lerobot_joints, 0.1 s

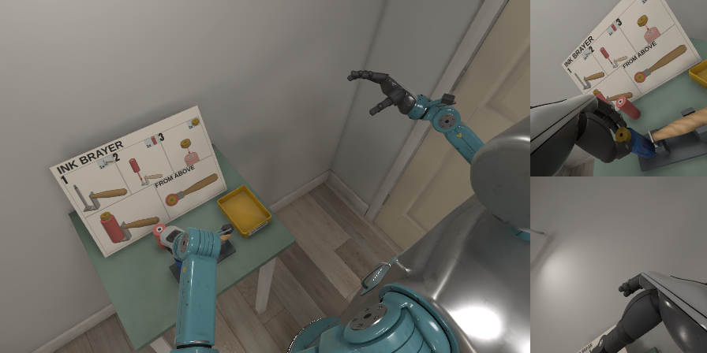R joints 6 39 1 127 -106 25 -121, 466 -191 419, 30 95 4, 93 -30 19, 96, tips 15 -12 123, 21 106 124, 4 106 125. L joints 28 53 -36 106 27 -71 55, 491 353 122, 0 0 -100, -96 -30 0, 21, tips 14 -29 124, 24 -65 125, 6 -66 125. Torso joints 422. Base. Camera 77 450 976, 45 -40 -80, -60 -80 6
{"right_j1.pos": 5.7, "right_j2.pos": 39.2, "right_j3.pos": 1.3, "right_j4.pos": 126.7, "right_j5.pos": -105.8, "right_j6.pos": 24.6, "right_j7.pos": -120.8, "right_grip.pos": 100, "right_thumb_x.pos": 15.0, "right_thumb_y.pos": -12.0, "right_thumb_z.pos": 123.1, "right_index_x.pos": 21.2, "right_index_y.pos": 105.6, "right_index_z.pos": 124.3, "right_middle_x.pos": 4.0, "right_middle_y.pos": 106.3, "right_middle_z.pos": 125.3, "left_j1.pos": 27.9, "left_j2.pos": 53.1, "left_j3.pos": -36.1, "left_j4.pos": 105.6, "left_j5.pos": 27.1, "left_j6.pos": -70.9, "left_j7.pos": 55.2, "left_grip.pos": 22, "left_thumb_x.pos": 14.2, "left_thumb_y.pos": -29.0, "left_thumb_z.pos": 124.1, "left_index_x.pos": 24.1, "left_index_y.pos": -65.3, "left_index_z.pos": 125.1, "left_middle_x.pos": 6.3, "left_middle_y.pos": -65.6, "left_middle_z.pos": 125.4, "t1.pos": 422.3, "forward.pos": 0.0, "left.pos": 0.0, "turn_left.pos": 0.0}

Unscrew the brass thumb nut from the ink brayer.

{"right_j1.pos": 5.7, "right_j2.pos": 39.2, "right_j3.pos": 1.3, "right_j4.pos": 126.7, "right_j5.pos": -105.7, "right_j6.pos": 24.6, "right_j7.pos": -120.9, "right_grip.pos": 100, "right_thumb_x.pos": 15.0, "right_thumb_y.pos": -12.0, "right_thumb_z.pos": 123.1, "right_index_x.pos": 21.2, "right_index_y.pos": 105.6, "right_index_z.pos": 124.3, "right_middle_x.pos": 4.0, "right_middle_y.pos": 106.3, "right_middle_z.pos": 125.3, "left_j1.pos": 30.7, "left_j2.pos": 41.9, "left_j3.pos": -35.2, "left_j4.pos": 102.7, "left_j5.pos": 13.4, "left_j6.pos": -92.9, "left_j7.pos": 76.3, "left_grip.pos": 6, "left_thumb_x.pos": 16.2, "left_thumb_y.pos": -36.0, "left_thumb_z.pos": 122.1, "left_index_x.pos": 23.1, "left_index_y.pos": -61.3, "left_index_z.pos": 124.1, "left_middle_x.pos": 6.3, "left_middle_y.pos": -61.6, "left_middle_z.pos": 123.4, "t1.pos": 422.4, "forward.pos": 0.0, "left.pos": 0.0, "turn_left.pos": 0.0}
